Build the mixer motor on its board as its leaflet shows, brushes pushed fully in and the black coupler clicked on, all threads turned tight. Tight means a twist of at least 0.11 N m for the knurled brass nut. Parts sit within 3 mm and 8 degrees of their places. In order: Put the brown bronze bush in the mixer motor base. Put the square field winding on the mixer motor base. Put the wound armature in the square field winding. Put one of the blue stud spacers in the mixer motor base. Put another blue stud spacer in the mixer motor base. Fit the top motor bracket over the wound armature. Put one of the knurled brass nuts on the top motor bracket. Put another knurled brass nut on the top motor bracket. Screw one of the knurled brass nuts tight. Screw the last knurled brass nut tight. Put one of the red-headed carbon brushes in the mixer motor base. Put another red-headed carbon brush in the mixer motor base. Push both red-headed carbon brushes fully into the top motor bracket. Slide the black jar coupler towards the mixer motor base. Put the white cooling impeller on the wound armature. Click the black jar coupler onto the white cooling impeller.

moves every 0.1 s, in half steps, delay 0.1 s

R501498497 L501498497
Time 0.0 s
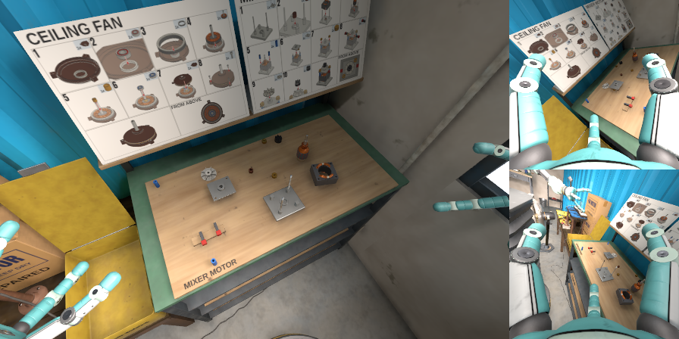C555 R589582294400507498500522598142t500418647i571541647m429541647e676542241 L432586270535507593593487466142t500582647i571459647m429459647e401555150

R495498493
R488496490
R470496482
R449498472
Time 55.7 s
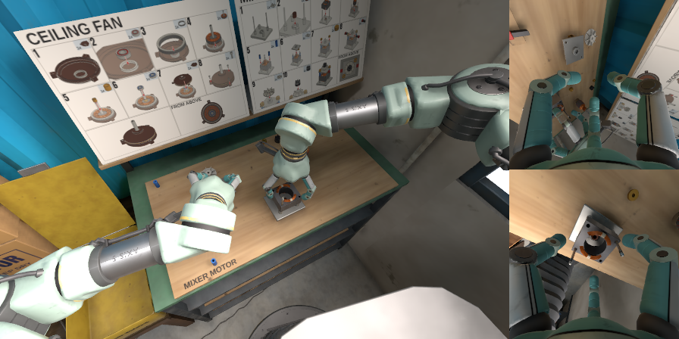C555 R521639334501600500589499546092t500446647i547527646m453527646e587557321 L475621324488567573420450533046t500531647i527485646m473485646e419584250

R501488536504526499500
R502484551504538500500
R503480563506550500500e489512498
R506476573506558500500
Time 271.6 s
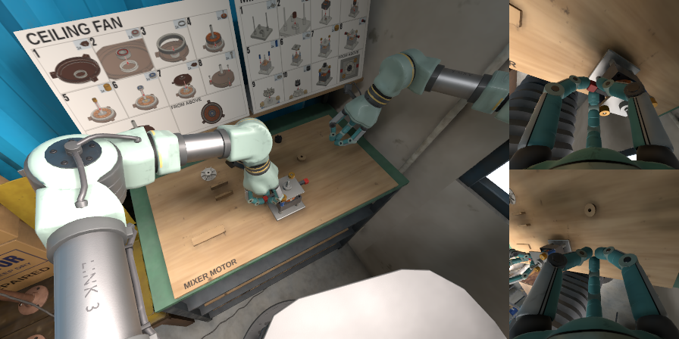C555 R560630369461592496590537477003t500489647i508504647m492505647e631565320 L507643327517599498503501600011t500513645i513492646m489493645e445560288

R462532429467518519500t500504499i498499499m502499499
R460532429466518517500t500511494i486492491m514492491
R461532431466518517500t500506497i491495495m509495495
R461530436466518517500i493496497m507496497
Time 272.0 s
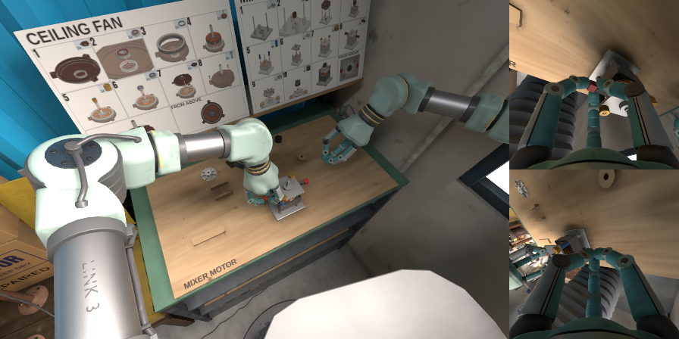C555 R552637356449584482581540458000t500493647i506503647m494504647e633574318 L507643327517599498503501600011t500513645i513492646m489493645e445560288

R462530446463516516500t500504498
R464524460469514514500
R471516475476510511500m506496496
R482506487486506508500i494496496
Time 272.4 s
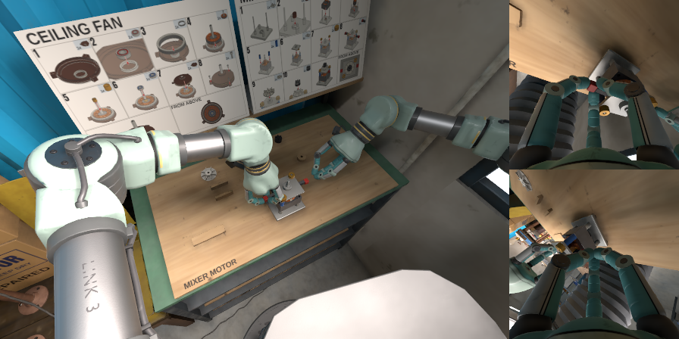C555 R545642347439573471572537442000t500492647i506503648m494504648e632583316 L507643327517599498503501600011t500513645i513492646m489493645e445560288

R493500494493502503500 Li480512487m514508492
R499498496
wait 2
R498500494
R492504490
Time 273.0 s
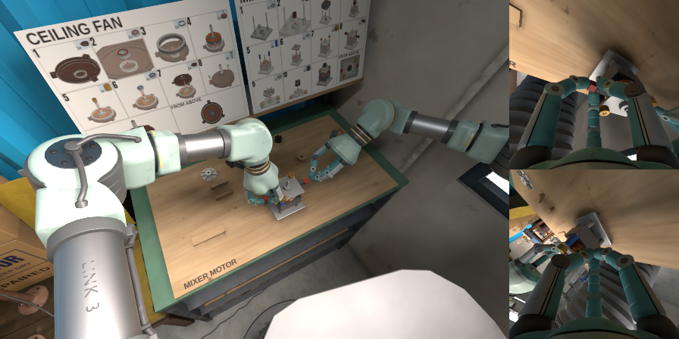C555 R543643346437571468571535439000t500492647i506503648m494503647e631585316 L507643327517599498503501600011t500513645i513492646m489493645e445560288

R489504489
R488500490
R491496493m505496497 L506498498
R491496493t500504498 L508498499
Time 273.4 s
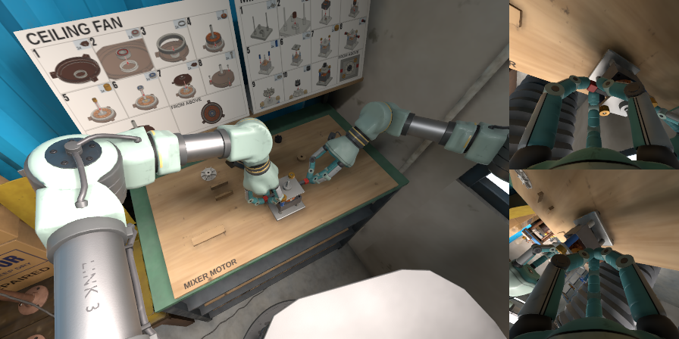C555 R542644344437571468571535439000t500492647i506503648m494503647e630586316 L507643327517599498503501600011t500513645i513492646m489493645e445560288

R490496491t500517490i478487483m521487483 L509496501
R488496490t500528479i465480465m535479465 L511496502
R485496489t500534471i460476451m540476451 L511496502t501489495
R485496489t500528477i464479461m535479461 L511496502
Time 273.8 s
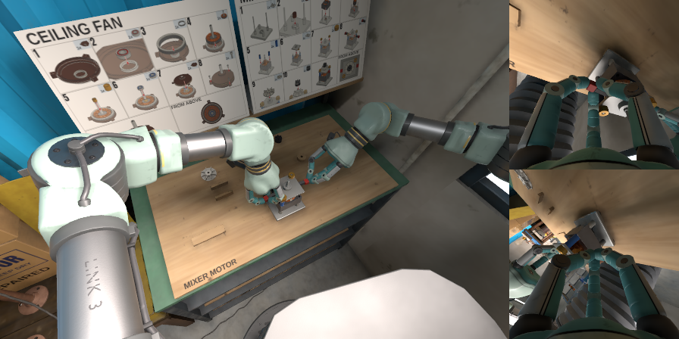C555 R541644344437571469571535439000t500495645i505503647m495504647e630586316 L508643328516599498503501600011t500512645i513492646m490492645e445561288

R487496488t500528477i463478459m537478459
Rt500531474i461476453m539476453 Lt501491495
Ri460476452
Lt501491495i478512486m511509493
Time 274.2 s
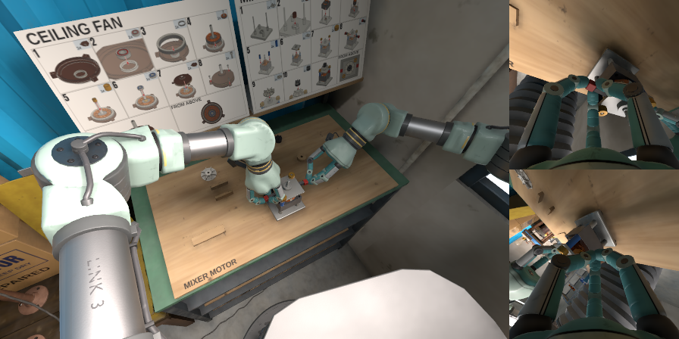C555 R540644344437571469571535439000t500496644i505504646m496504646e629586316 L508643328516599498503501600011t500511645i515491647m491492645e446561289

Lt501491495
R495496493m540475453 L506496498t501495498i488506494m506504497
R500496496t500531474i459475452 L503496497t500500501i499500500m501500500
R506496498 L500496496t500502500i501500500m499499500
R509496501t500532474 Lt500503500i502499500m497499500
R510496503 L499498496t500503499i502498499m496498500
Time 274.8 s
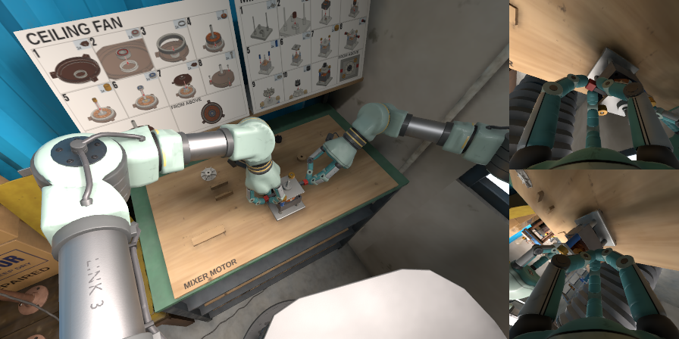C555 R540644344437571468571535439000t500496644i505504646m495504646e630586316 L508643328517599498503501600014t500513646i517491648m490491645e446561289

L499496496t500503499i502498499
L497492497t500502500m498499500
L497486497i501500500
L499482496t500502500i499500500m499500500
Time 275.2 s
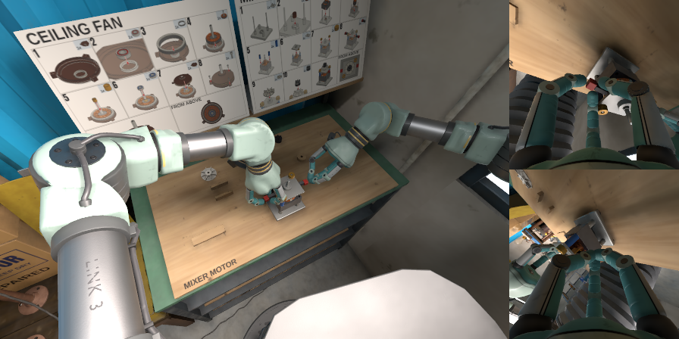C555 R542644344437571468571535439000t500496645i505504646m495504646e630586316 L508643327517599498503501600021t500517645i519489646m487490645e445561288

L499480498t500503501m497500501
Rt500530476i461477457m538477457 L501484497t500503501m497500501
Rt500525481i466480466m534480466 L499490498m497500501
Rt500519486i472484475m528484475 Lm498500501
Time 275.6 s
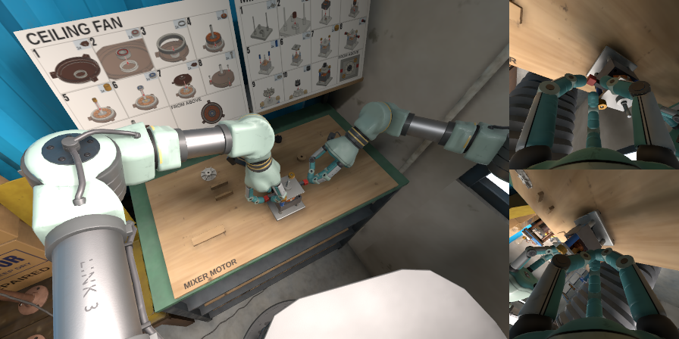C555 R541644344437571468571535439000t500496645i505504646m495504646e630586316 L508640328517599499503501600024t500519646i518489646m485490646e445559288

Rt500513490i478488483m521488483 Lt500501500m498500501
Rt500507494i486492490m514492490
Rt500501499i495497497m505497497
Rt500500499i497499498m503499498
Rt500501499
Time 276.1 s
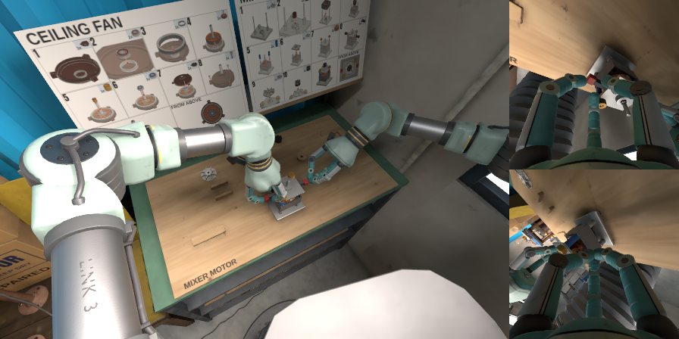C555 R541644344437571468571535439000t500492645i506503647m494503647e630586316 L508640328517599498503501600026t500521646i518489646m482490647e445558288

R499496496
hold
Rt500496501i500501501m499501501
Rt500498501
Ri500501500
Rm501500500 L499494496502500499500t500496500i497502500m504502500
Rt500501500i499500499 L499478496504500494500i496503500
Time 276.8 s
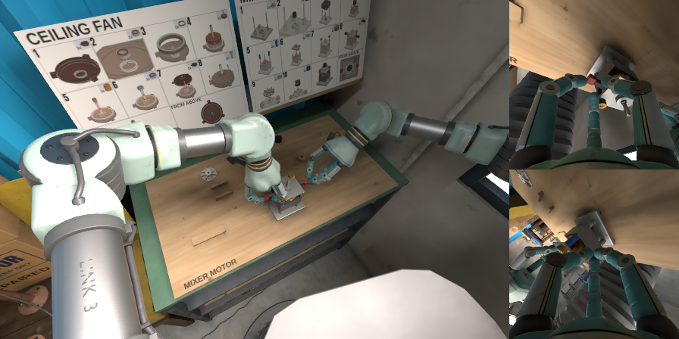C555 R541644344437571468571535439003t500489646i507504648m492505647e630586316 L508640328517599498503501600026t500521646i518489646m482490647e445558288

Rt500502501i499500500 L497462497508500488500t500496500m505503500
Rt500503498i493497495m507497495 L491460493515500477500t500496500i496503500m505503500
Rt500517488i476487480m525487479 L482472486521498471500t500496500i496502500m505503500
Rt500529477i464480461m536480460 L468496478523498466500t500496500i496502500m505503500
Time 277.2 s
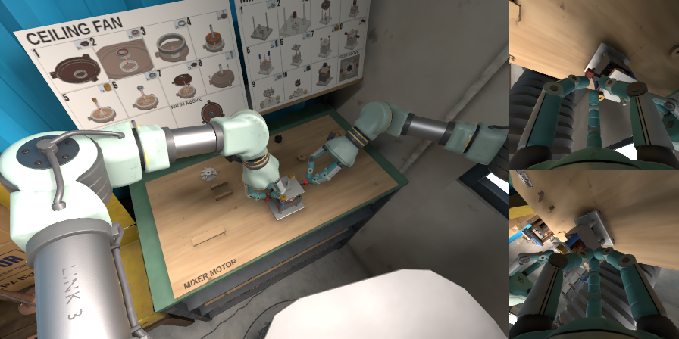C555 R542644344437571468571536439000t500491646i507504647m493504647e630586316 L508635327523597503503496600015t500516646i514492647m487492647e440557285

Rt500523483i469483470m531483469 L456518474525498465500t500496500i496502500m505503500
Rt500516489i476487479m524487479 L453534473525500465500t500496500i496503500m505503500
Rt500510494i483491487m517491487 L461538476525500465500t500496500i496503500m505503499
Rt500504497i491495493m509495493 L477538485523500466500t500496500i495503500e454572419
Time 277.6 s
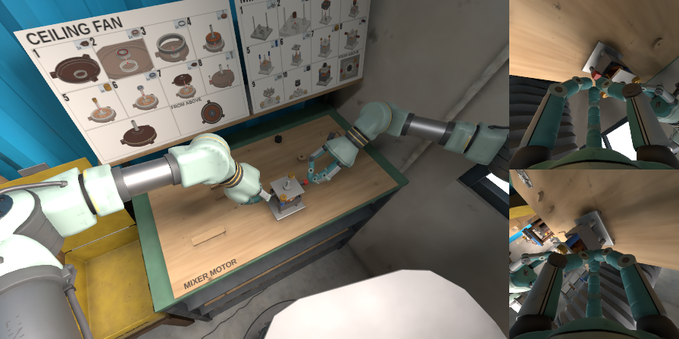C555 R541644344437571468571535439000t500494643i505503645m495503645e630586316 L502637324544588518499480598004t500511646i510494647m493496647e423569269

Rt500498500i499499499m501499499 L493534492522498468500t500495500i495503499e475564439
Rt500497501i501500500m499500500 L504524499519498476500t500498499i497501498m503502498
L506516500513498484500t500496498i494503497m507504497
L504506500507500491500t500496498i494503497
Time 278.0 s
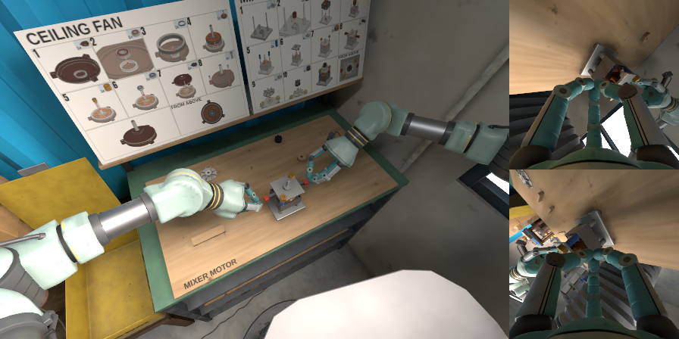C555 R541643344437571468571535439000t500490644i507503645m493503645e630586316 L499643323561574530493467594000t500508647i507496648m494496647e416580256

Rt500513493i483491487m517491487
Rt500526482i470483469m531483469 Li494503497
Rt500528478i467482463m533481463
Rt500521485i474485474m527485474
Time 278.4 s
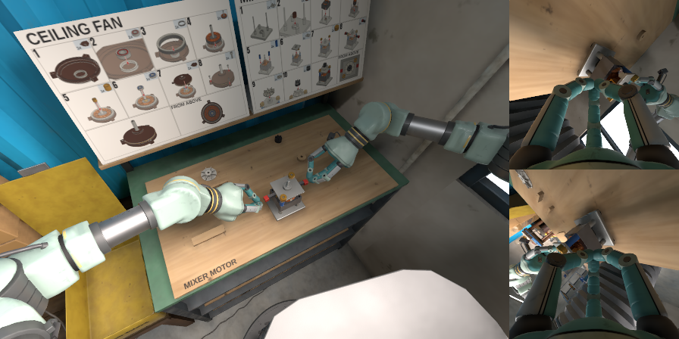C555 R541644344437571468571535439000t500493643i505502643m495502643e630586316 L500644323564570532492464593000t500508647i507496647m495497648e416583254

Rt500515490i480488483m520488482
Rt500509494i487492490m513492489
Rt500503498i495496496m506496496
Rt500497501i502500501m498500501
Rt500496501i503501502m497501502 Lt500496498
Rt500498501
Rt500506498i492496496m508496496
Rt500520488i475486479m525486479
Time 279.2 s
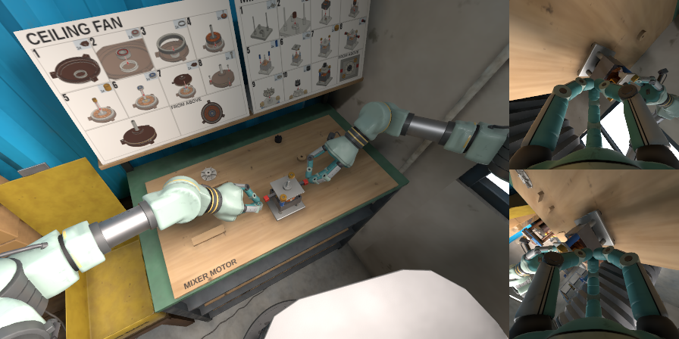C555 R541644344437571468571535439003t500489644i508503645m492503645e630586316 L500644323564570532492465593000t500508647i507496647m495497648e416583254

Rt500530477i465480461m535480461
Rt500525482i470483469m530483469 L501498497i495503497
Rt500518487i476487478m524487478
Rt500512492i483491486m517491486 Lt500497498
Rt500506496i490495493m510495493
Rt500500499i497499499m502499499 Lm506503497
Rt500496501i502502502m498501502
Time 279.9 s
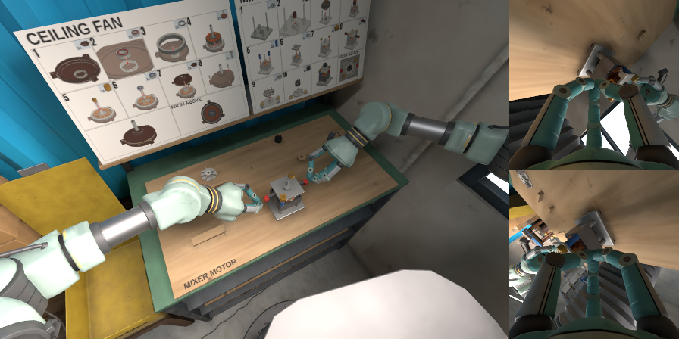C555 R541644344437571468571535439000t500491643i506501643m495501643e630586316 L500644323564570532492465593000t500508647i507497647m495497648e416583254

Lm506503496
Rm499501501
Rt500513494i484491488m516491488
Rt500526483i469483470m531483470 Lm505503497
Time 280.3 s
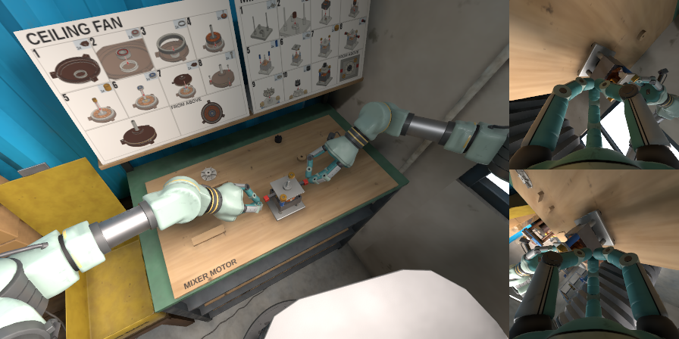C555 R541644344437571468571535439002t500488644i507503644m493502645e630586316 L500644323564570532492465593000t500508647i507497647m495497647e416583254

Rt500530476i465481459m535480458
Rt500524482i470483469m530483468
Rt500518488i476486478m524486478
Rt500512492i483490485m518490485
Rt500506496i490494492m511494492 Lm505502497
Rt500500499i497498498m504499498 Lt500497498
Rt500496502i503501502m497502502
Rt500496502i503501502
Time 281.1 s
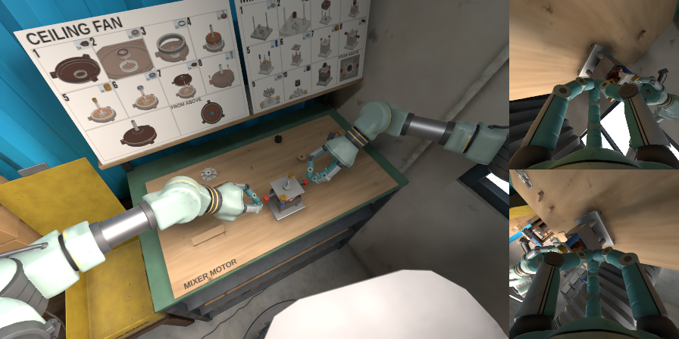C555 R541644344437571468571535439000t500490643i506501643m494501643e630586316 L500644323564570532492465593000t500508647i507497647m494497647e416583254

Rt500498501
Rt500513493i484491488m516491488 Li496503497
Rt500526483i469483471m531483471
Rt500530477i465481460m535481460
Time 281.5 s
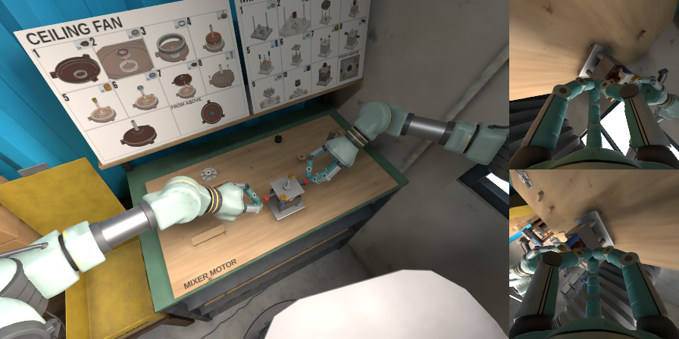C555 R541644344437571468571535439000t500490643i507501643m494501643e630586316 L500644323564570532492465593000t500509646i507497647m494497647e416583254

Rt500524482i470484469m530484469
Rt500518487i476487478m524487478
Rt500512492i482491486m517490486
Rt500506496i489494493m510494493
Rt500500499i497499498m502498498
Rt500496501i503502502m497501502
Rt500497501
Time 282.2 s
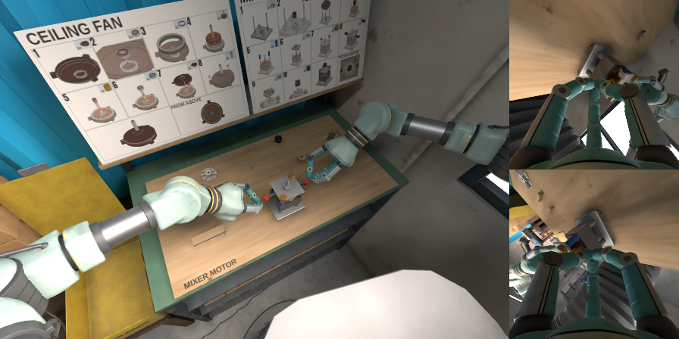C555 R541644344437571468571535439000t500489643i507500643m494501643e630586316 L500644323564570532492465593000t500509646i507497647m494497647e416583254

Rt500498501
Rt500513494i484492489m516491489
Rt500526483i469483471m531483471
Rt500530477i465481460m535481460
Rt500524482i470484469m530484468
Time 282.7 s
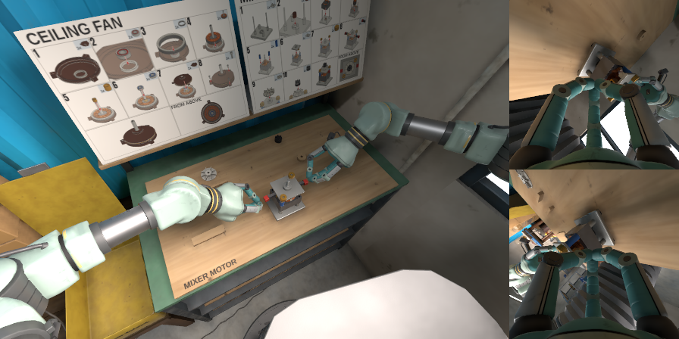C555 R541644344437571468571535439000t500491642i505500642m495500643e630586316 L500644323564570532492465593000t500509646i507497647m494497647e416583254

R499498496t500518487i476487478m524487477 L506498500
R497500497t500512492i483490486m518491485 L514500503
R496500495t500506496i490494492m510494492 L519500506
R496498495t500501499i498498498m503499498 L517500504
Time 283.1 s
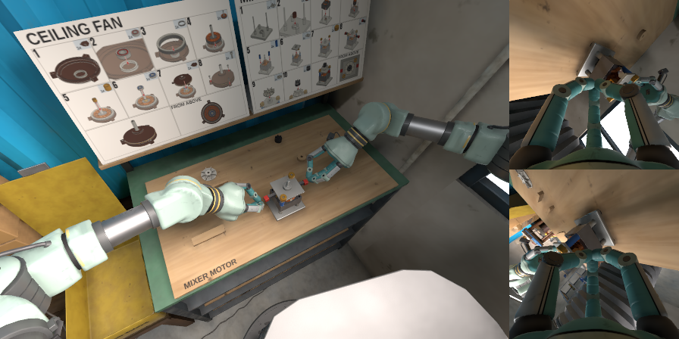C555 R541644344437571468571535439000t500490642i506500642m495500642e630586316 L501644324564570532492464593000t500509646i507497647m494497647e417583255

R493496492t500496502i503502502m497502502 L515496505
R490496491 L514494503
R488496492 L519494506t500488493i483510488m517510487
R485496489t500510495i488493492m509493493 L524494506t500476483i468518471m532519470
